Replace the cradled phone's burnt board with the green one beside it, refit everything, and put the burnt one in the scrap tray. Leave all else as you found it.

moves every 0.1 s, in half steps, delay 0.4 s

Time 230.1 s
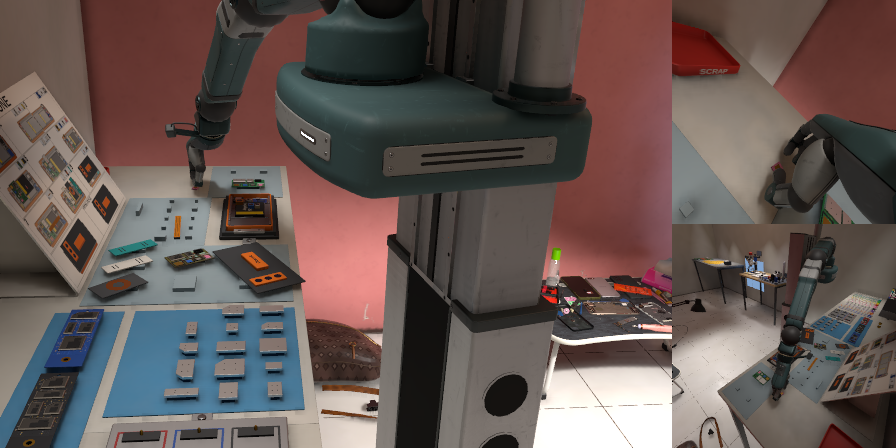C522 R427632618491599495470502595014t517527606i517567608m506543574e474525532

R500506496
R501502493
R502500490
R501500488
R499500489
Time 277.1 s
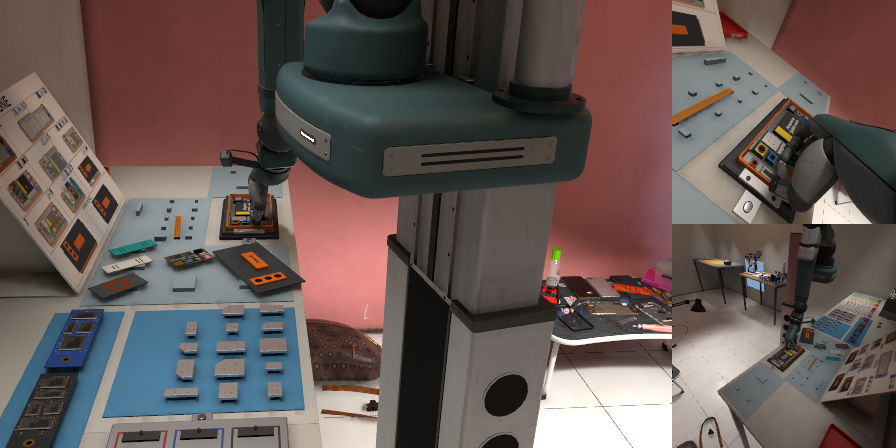C522 R466630562488599491485507599001t518534607i519555608m507544564e482489533

R500498500
R502492504m500500501
R504486507503500501500m500500503
R507482517507500501500m500500504
R510480524509500500500
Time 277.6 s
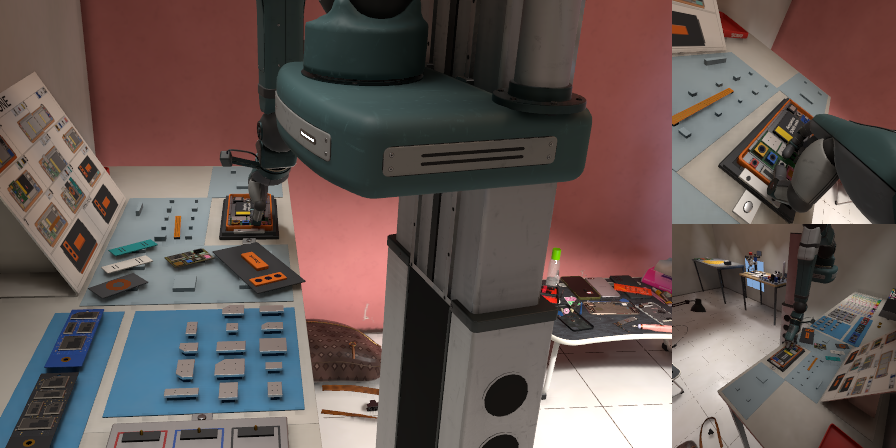C522 R466630562488599491485507599006t518531606i518562608m507543569e482489533

R510482524509500500500
R507486517m499500502
R505494509
R502498504502500499500
hold
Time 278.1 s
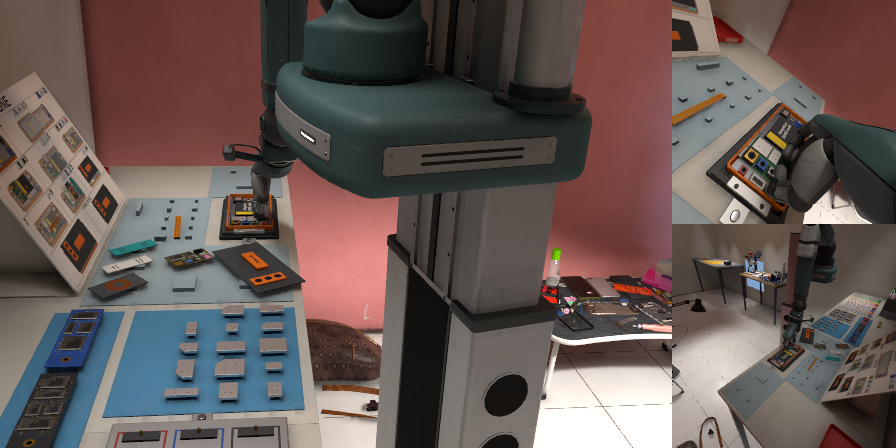C522 R467626566487599496486502599006t518532606i518562608m507543573e485486533

R500500500500500500500
hold
hold
hold
R508492503
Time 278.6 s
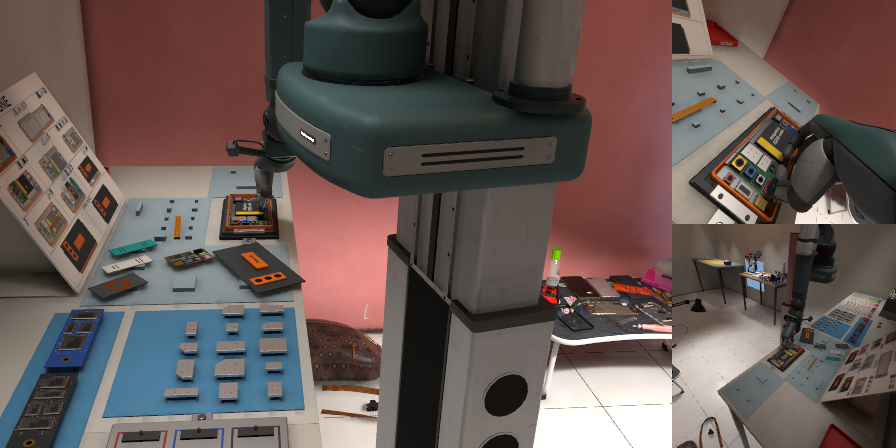C522 R468625568488599498485500599006t518532606i518562608m506543574e485485533

R519486510501502497500
R538484521501504497500
R554486530502506495500
R571486540501508493500
R580486544501510493500
R582488547501510493500
R581488546500508491500
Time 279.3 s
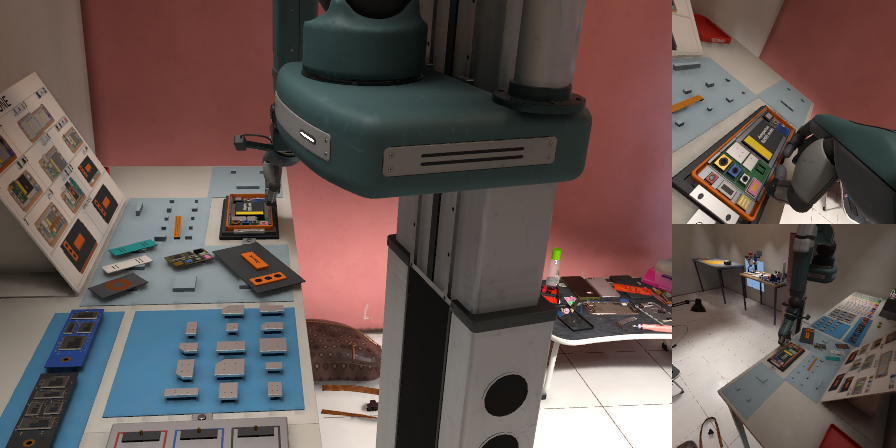C522 R474622571490599499488500599006t518532606i518562608m506543574e488483533

R577490543500506491500
R569490536501506493500
R552492527502504495500
R536494517500502496500
R518498509
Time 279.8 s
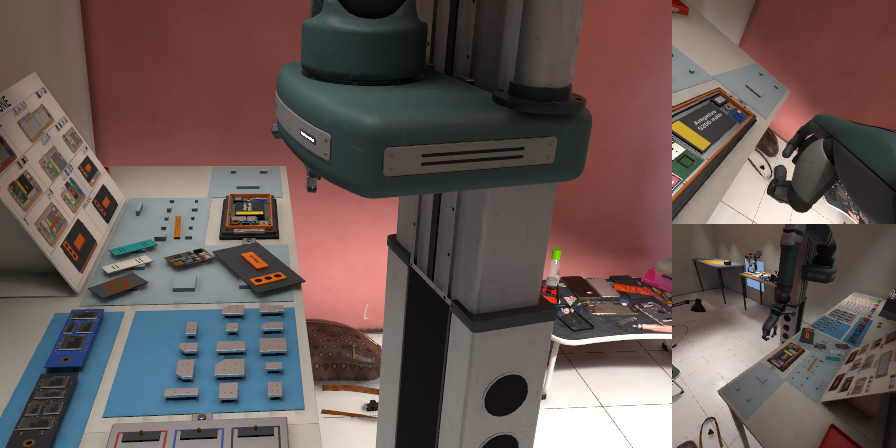C522 R495619584497600500496500600006t518532606i518562608m506543574e504481534

hold
hold
hold
B499500502
B495500506
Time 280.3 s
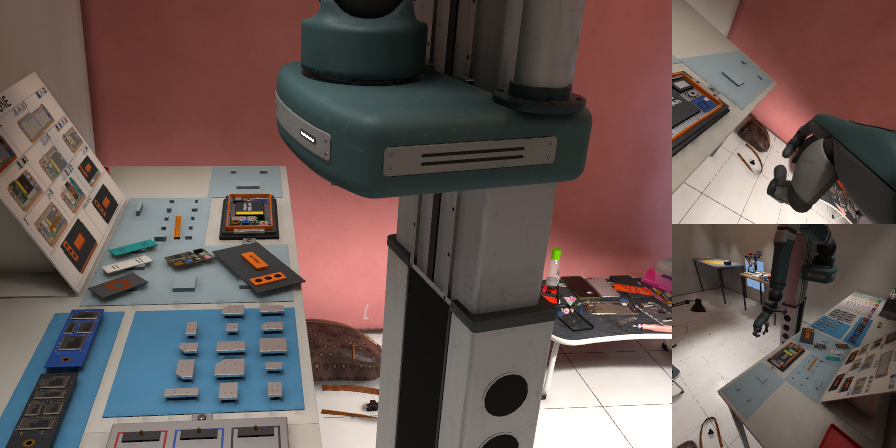C522 R503618588500600500498500600006t518532606i518562608m506543574e508480535

B490500513
R503500501 B484500521
R501500502 B478499528
B472499535
B467499541
R500500500 B463498547
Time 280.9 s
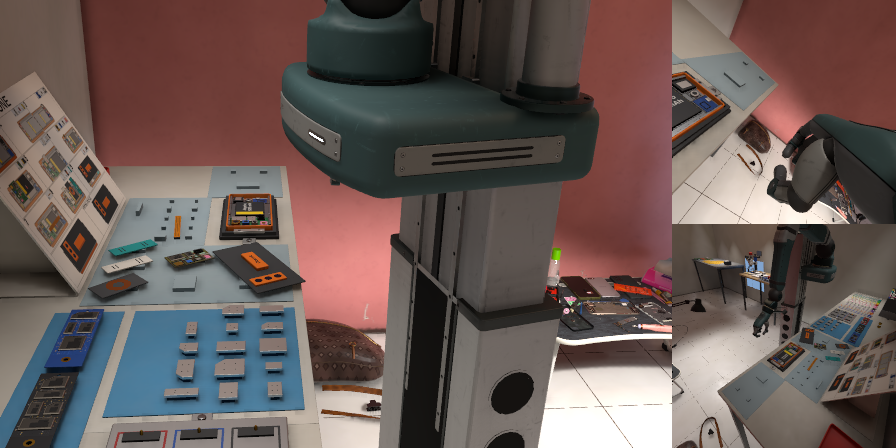C522 R503618588500600500495500600006t518532606i518562608m506543574e509480535

B458498554
B454498558
B449497563
R500500500 B446496570
B443496573
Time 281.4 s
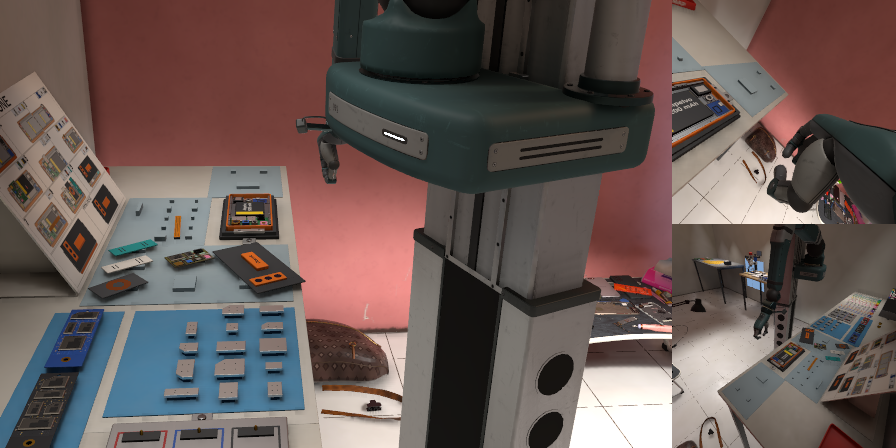C522 R499618590500600500479500598006t518532606i518562608m506543574e514480539

B440496575
B437495578
B435495582
B434495583
B433494584
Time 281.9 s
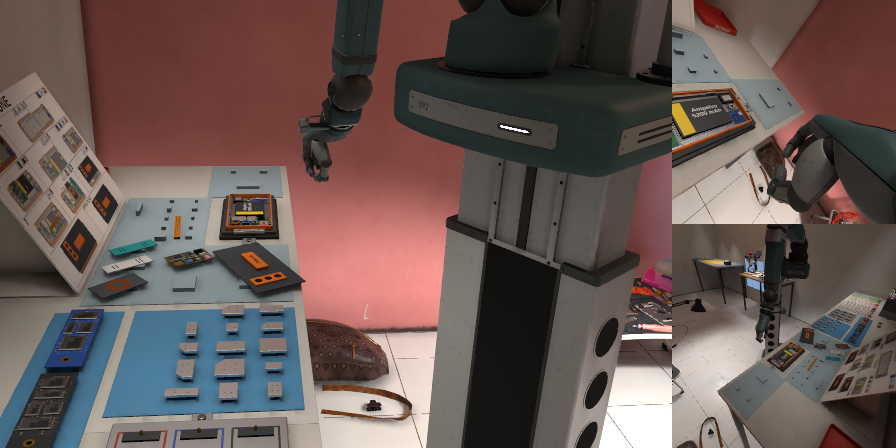C522 R492618592500600500455500589006t518532606i518562608m506543574e520480547

B432494587
B432494585
B432494584
B433494583
B434494582
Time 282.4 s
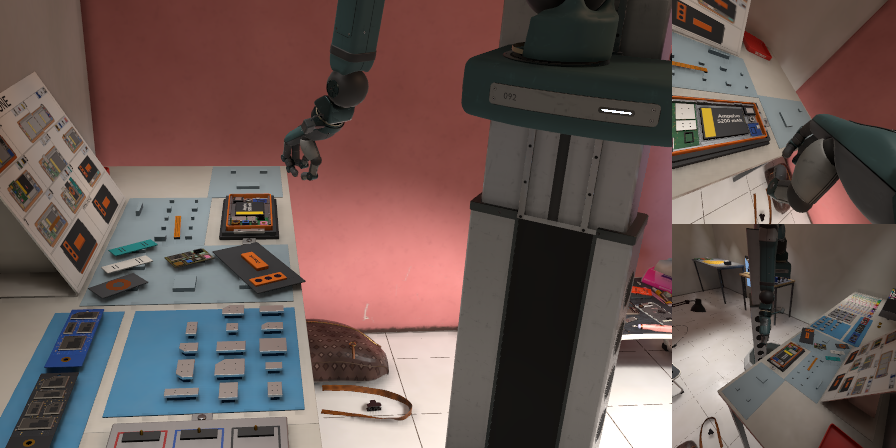C522 R484618592500600500429500570006t518532606i518562608m506543574e525480558

B436495580
B439495577
B441495574
B444495570
B448496564
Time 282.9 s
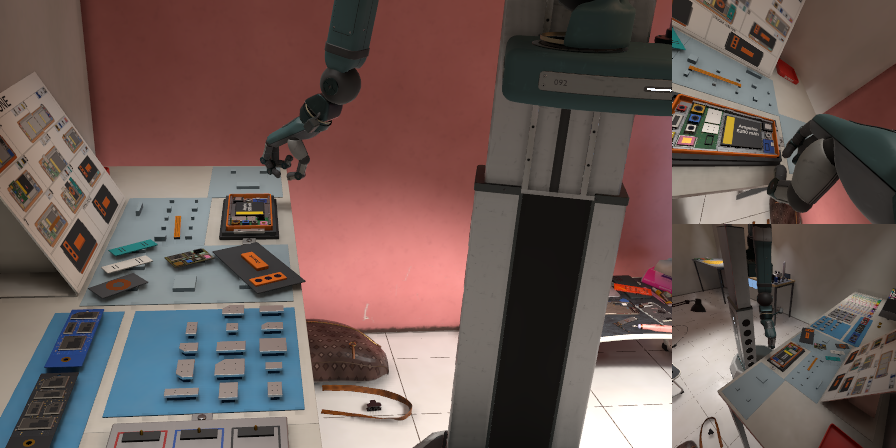C522 R477618591500600500411500545006t518532606i518562608m506543574e526480570

B451496559
B456497553
B460497548
R500500500 B465498541
B470498534
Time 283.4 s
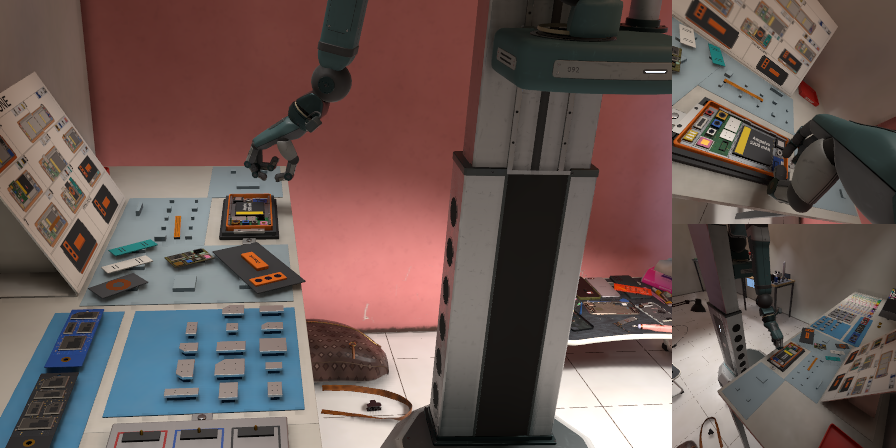C522 R471618587500600500403500523006t518532606i518562608m506543574e524480578

B475498526
R500500500 B480499520
B486499512
B492499507
hold
